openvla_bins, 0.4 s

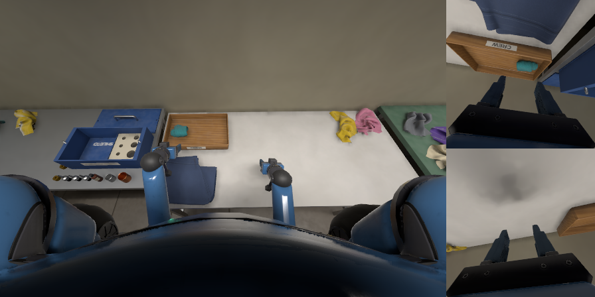R 235 75 801, 4 -20 98, -100 -5 3, 50. L -258 -7 757, 0 -26 97, -100 0 0, 61. Base. Head 0 60. Camera 861, 0 -50 -87

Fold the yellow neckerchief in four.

128 128 128 128 128 128 136 128 128 128 128 128 128 166 128 116 128 128 128
